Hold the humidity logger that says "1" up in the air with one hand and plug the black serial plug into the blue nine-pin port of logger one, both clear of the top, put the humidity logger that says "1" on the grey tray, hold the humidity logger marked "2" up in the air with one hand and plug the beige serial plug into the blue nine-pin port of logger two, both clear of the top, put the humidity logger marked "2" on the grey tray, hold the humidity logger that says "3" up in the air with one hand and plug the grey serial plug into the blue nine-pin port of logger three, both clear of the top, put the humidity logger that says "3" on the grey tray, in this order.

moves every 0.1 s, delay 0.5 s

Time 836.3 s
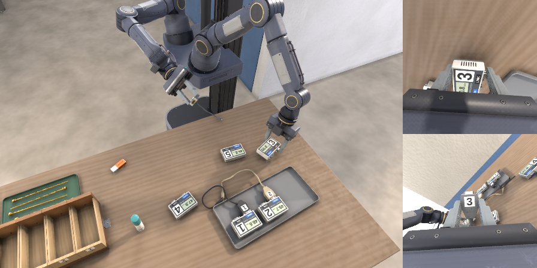C552 R496657408557515419436570468032e419638521 L575701394482597484571501430061e553594457

R496506505499502498500 L462487504518491505500
R497505505500503498500 L463487503518491505500
R497505504500503498500 L462487503518492504500
R498505504499503497500 L462487503518492505500
R497506504499502497500 L462486503518492505500
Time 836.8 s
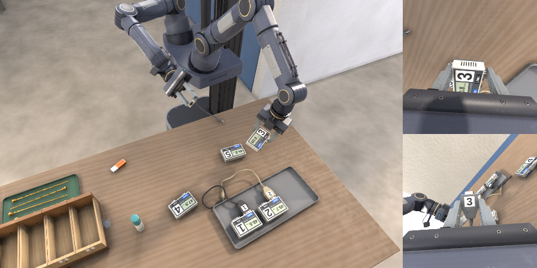C552 R494660410554512417438573470032e418637522 L558690395477597509579524443061e546594452

R497506504499502497500 L462486503518492505500
R496506504499502498500 L462486502518492504500
R497506504499503498500 L463486502518492505500
R497505505499503497500 L464485502518492505500
R498505505500502497500 L466484501517491506500
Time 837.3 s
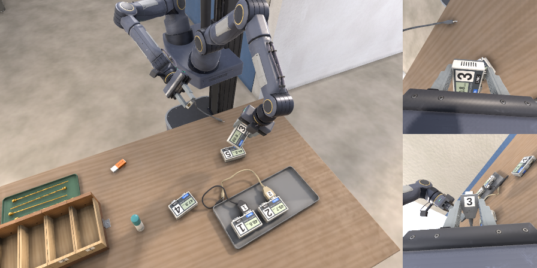C552 R493663411550509414440576473032e418636522 L538683396466587535583545468061e542599444

R496505504500502498500e497508500 L469484500517491506500
R497505504499502498500e498507500 L475485500515492506500
R498505504499502498500e499507499 L478487500514493506500e507519491
R498504504499502498500 L480488500512493506500e522523495
R498503503500502498500 L484488500511494505500e533528499
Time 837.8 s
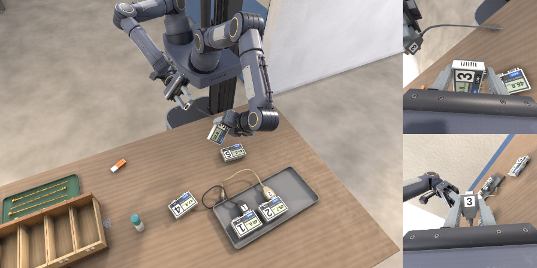C552 R491667412547506412443578474032e417637522 L521677397455571554582557494061e539605438

R498503503500502498500 L486488500510494505500e534533499
R498503503 L487488499510494505500e527533500
R497504504499502498500 L482485499512493506500e517529497
R497505504499502497500 L478482498515492507500e506520496
R497507504499503497500 L476482498516491508500
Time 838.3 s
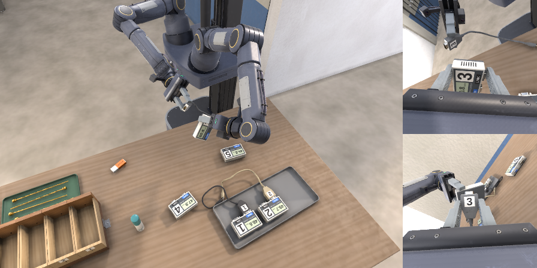C552 R489670414544503410445580476032e416640523 L506670396440549563575562523061e546617433

R496506503499503497500 L476482497517490508500
R496504498499503498500 L476482496517490508500
R495502493499502498500 L477482496517491508500
R496498488 L478483496516491507500
R497495485500501499500 L480483496515491507500
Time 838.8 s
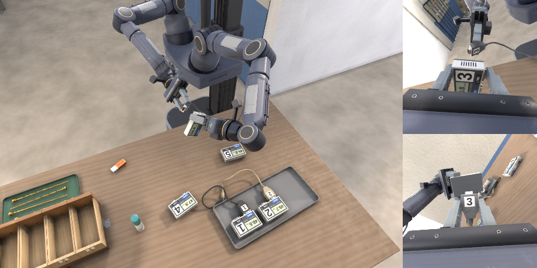C552 R488672415541501409447582477032e415643523 L497663395429529564565561545061e553628432

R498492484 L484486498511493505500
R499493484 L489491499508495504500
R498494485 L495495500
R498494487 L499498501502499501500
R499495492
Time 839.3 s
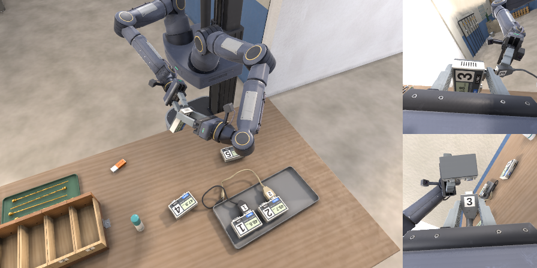C552 R485674412538498407449583478032e415646522 L486655392418503556549552569061e554630432

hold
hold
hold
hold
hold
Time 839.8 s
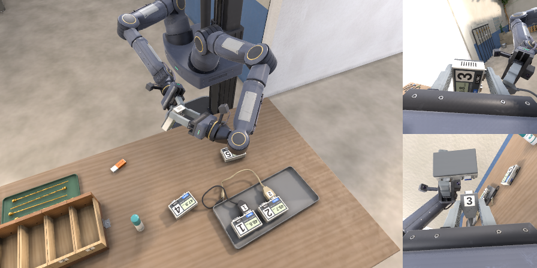C552 R484671404537499407449583478032e419647519 L481652391414491550541545579061e555631433

hold
R500496497500499500500
R500495493
R499495492500499500500
R498496495
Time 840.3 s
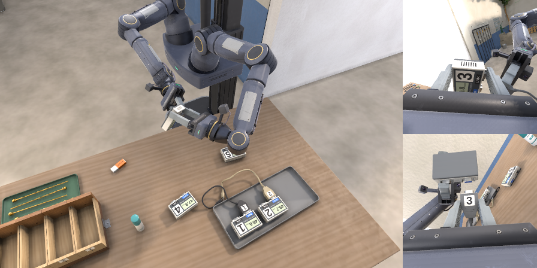C552 R484671403537499407449583478032e420648519 L481652391414491550541545579061e555631433

R497496497
R498497499
R499497499
R499497499 L501499503
R499496498 L501500504500501500500
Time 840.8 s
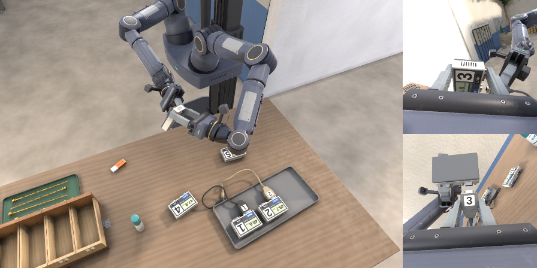C552 R484670400538499408450584478032e421650518 L481652391414491550541545579061e555631433

R498496497 L502500505500502499500
R498496497499501500500
L501500505
hold
hold
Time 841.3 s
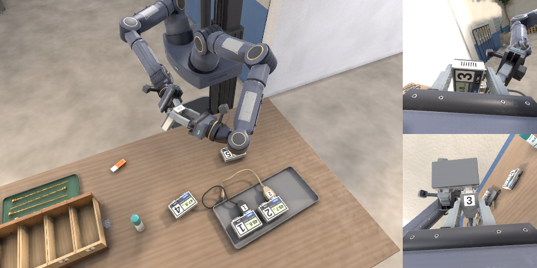C552 R483669398539499408450583478032e421650518 L481652391413491549540545579061e555630433

R497495497 L501501506502502499500
R496494496
R496493494 L502502508502503498500
R495492493498502499500 L503502509503504498500
R495492494
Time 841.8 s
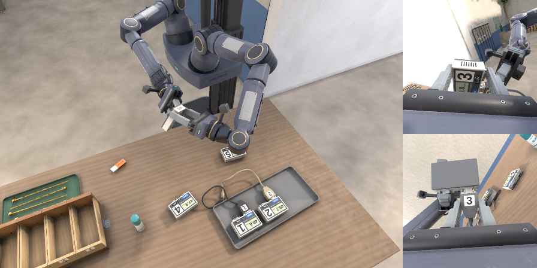C552 R483669398539499408449583478032e421651518 L482652391414492550541546579061e555630433

hold
R496494498500502499500 L500501506502503499500
R498495500500501500500 L499499503502501499500
R500496502 L498498500501500500500
R501498503500500500500 L498497499
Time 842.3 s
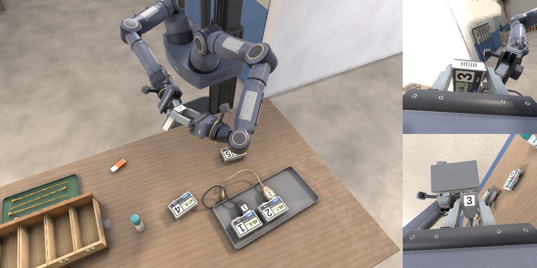C552 R483669397539499408449583477032e421652518 L482652392414492550541546579061e556630433

R502499504 L499498499
L500498500499499501500
R503499504499499500500
R502499503 L501499501499499501500
R502499502
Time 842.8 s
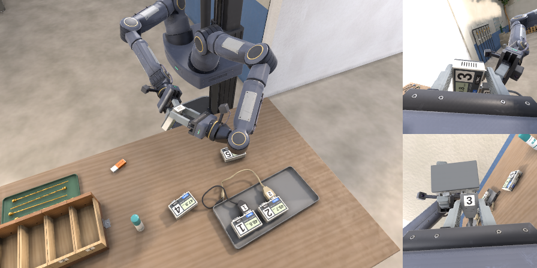C552 R482668397538499407449583479032e421650518 L481651391414491550541545579061e555631433

hold
hold
hold
R502498503500500500510
R502498503500500500509
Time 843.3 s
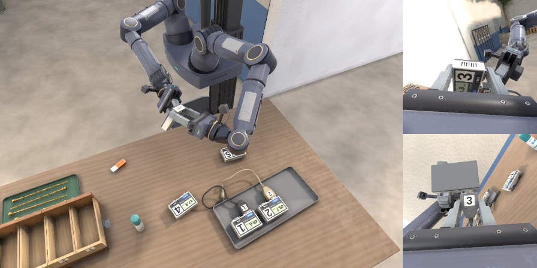C552 R482668397538499408449583478032e421651518 L481652391414491550541545579061e555631433

hold
hold
hold
hold
R498499506
R494499514
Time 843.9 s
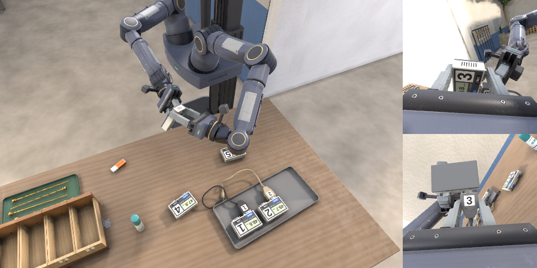C552 R482668397538499408449583478038e421650518 L481652391414491550541545579061e555631433

R488499525
R481498534
R473496533500500500540e467495526 L502498502498500498500
R466493524500499500540e468506526 L504498502495501496500
R468493514500499500540 L508497501491501493500
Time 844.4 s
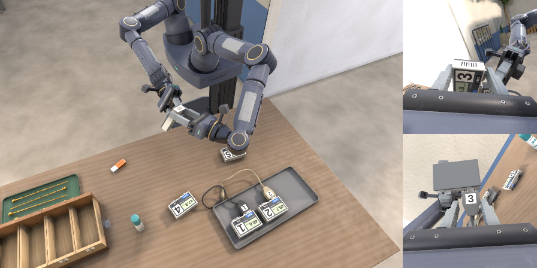C552 R481668399538499408449583478041e419649519 L481652391414491550541546579061e555631433

R475493507500500500540 L512496500488502490500
R486495504499500500540 L516496500486502489500e497484505
R494497502499500500539 L516495501484503488500e497483506
R498499502500500500500 L516495500484503488500
L516495500484503487500
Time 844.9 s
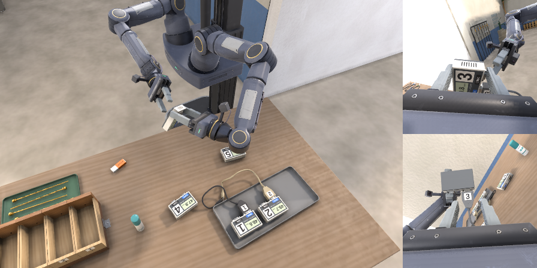C552 R467666412539499408449583478056e405647531 L483651391414499551544549575061e555628433

L516496500484502488500
R501499501 L516495499484502488500
L518495499484503487500
L519495498485503487500
L521497497485503487500
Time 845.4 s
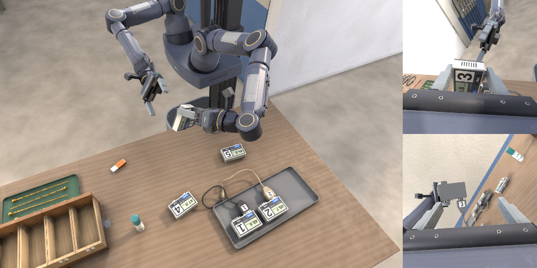C552 R463665413539499408449583478109e402648533 L491650390420531551559556559061e553617437

L524499496485503487500
L529500494485504486500
L533502492486504486500
L538505490487504485500
L543507488488505484500
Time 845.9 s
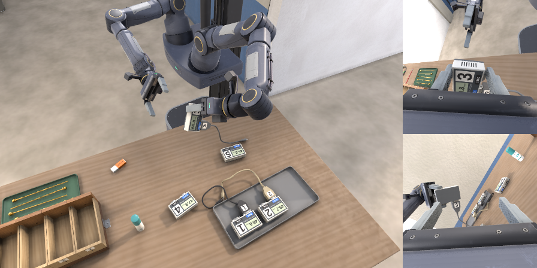C552 R464665413539499408449583478109e402648533 L500648389432561541573555540061e550606442

L546509487489505484500
L549511485489505483500e502504497
L553513484489505483500
L555513483490506483500
L556513483490506482500
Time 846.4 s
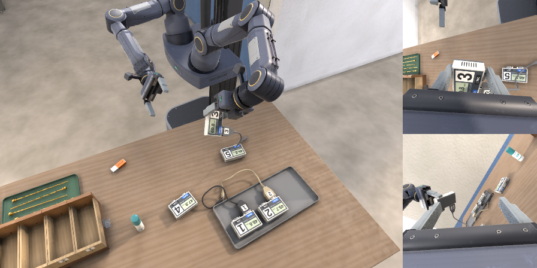C552 R464665413539499408449583478109e402648533 L518650383454584528588541522061e548601446

L554512483490505483500
L556512483489505482500
L556512482489506483500
L554511482490506483500
L555511482490505482500
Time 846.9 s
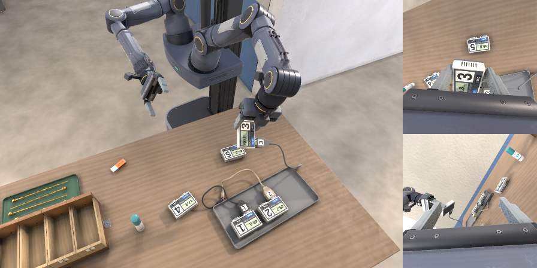C552 R464665413539499408449583478109e402648533 L545657374483598514598516507061e549603444

L554510482489505483500
L555510482489506483500e510508500
L553514483489506483500e512509500
L550522483489505483500
L541533486490505487500
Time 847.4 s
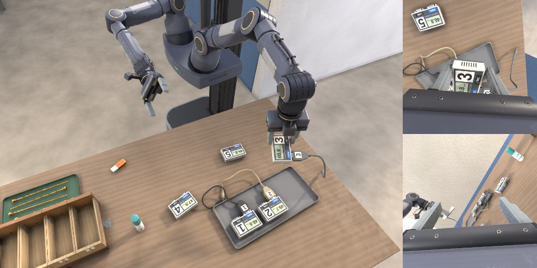C552 R464665413539499408449583478109e402648533 L573663364514599497599486497061e550605444

L527544490491504492500
L510547495493503501500
L490540500497501511500
L478530503500500518500
L473524503501500520500
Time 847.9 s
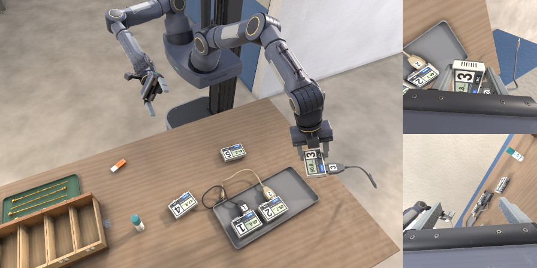C552 R464665413539499408449583478109e402648533 L598673355539589478591458493061e556610444

L473522504501500521500
L474520504501500519500
L478516504501500517500e512520500
L484511503501500512500
L491506502500500507500
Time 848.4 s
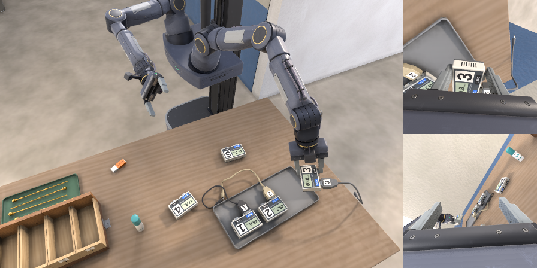C552 R464665413539499408449583478109e402648533 L594693354522594473597475492061e562617443

L496502501500500503500
L499499501
hold
hold
hold
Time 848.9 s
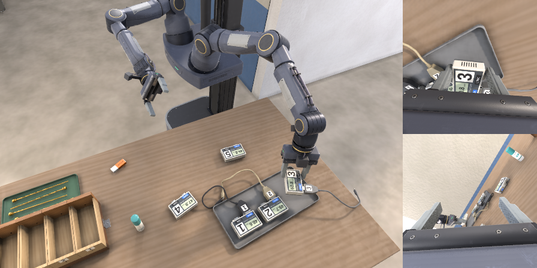C552 R464665413539499408449583478109e402648533 L585701355498597475600500492061e566625444

hold
hold
L499508500499500500500
L497516499
L497520499
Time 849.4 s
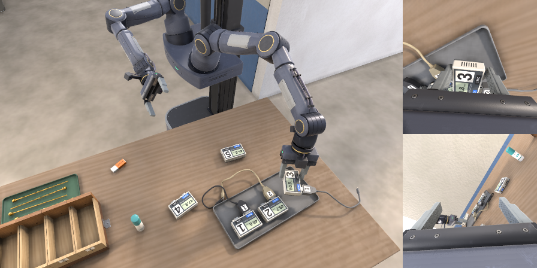C552 R464665413539499408449583478109e402648533 L584701355497597475600501492061e566625443

L498517500
L500515501
L500512501
L500506501
hold
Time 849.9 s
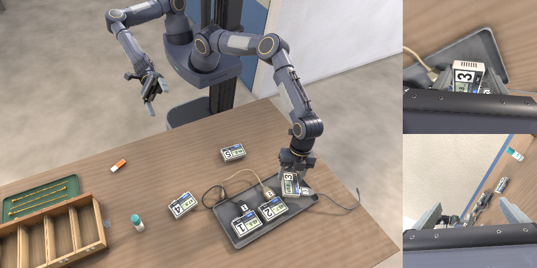C552 R464665413539499408449583478109e402648533 L583706354497597475600501492061e566628442

hold
hold
L500501502500500501512
hold
hold
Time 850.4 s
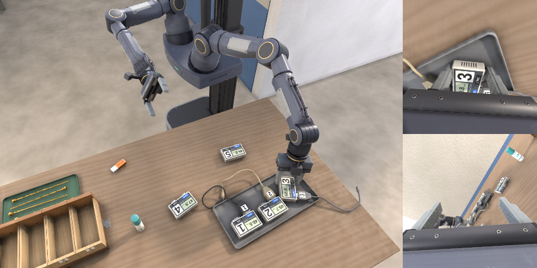C552 R464665413539499408449583478109e402648533 L583712354497597475600500492061e567630441

hold
hold
L501498501
L501497501
L500491501
L500482501
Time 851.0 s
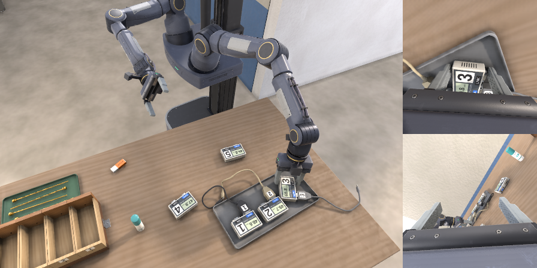C552 R464665413539499408449583478109e402648533 L583712354497597475600501492073e567631441

L500470504
L499461508500500500537
L497457518e502468518
L496459527
L495462533
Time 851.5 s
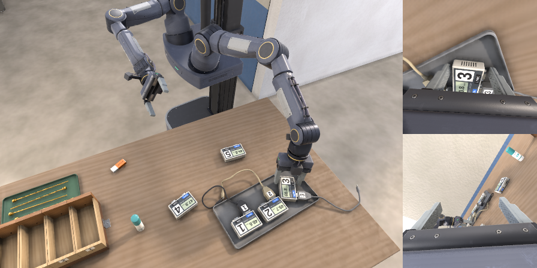C552 R464665413539499408449583478109e402648533 L583709354497597475600501492073e567629442

L494463534
L494465533
L495469530e487467523
L496475525e483472516
L497482517e484480509
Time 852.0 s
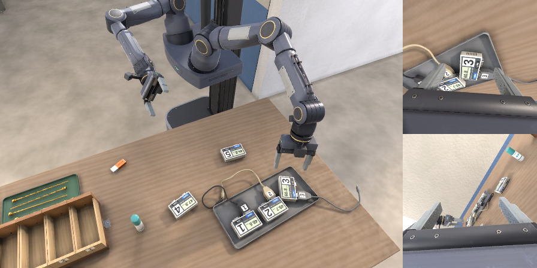C552 R464665413539499408449583478109e402648533 L582690364497597475600501492106e567611452

L499490510e490490503
hold
hold
hold
hold
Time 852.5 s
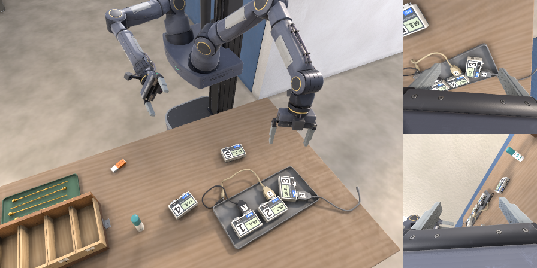C552 R464665413539499408450583478109e402648533 L579675377497597475600501492110e560594463

hold
hold
hold
hold
hold
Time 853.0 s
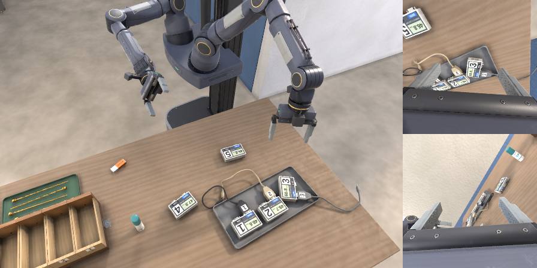C552 R464665413539499408449583478109e402648533 L579675378497597475600501492110e559594464

hold
hold
hold
hold
hold
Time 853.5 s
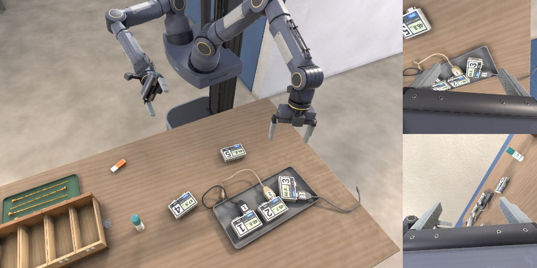C552 R464665413539499408449583478109e402648533 L579675378497597475600501492110e559594464

done
